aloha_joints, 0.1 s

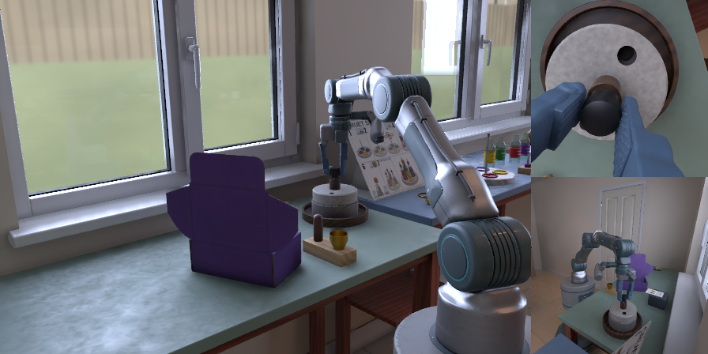R joints 8 46 51 0 83 -162, 725 -97 151, 0 0 -100, -43 -90 0, 30. Torso joints 10. Base. Camera -608 656 516, 91 -34 -24, -36 -93 -3
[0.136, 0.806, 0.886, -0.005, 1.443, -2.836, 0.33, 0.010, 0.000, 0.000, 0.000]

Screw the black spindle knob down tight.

[0.134, 0.786, 0.923, 0.003, 1.426, -2.425, 0.27, 0.010, 0.000, 0.000, 0.000]
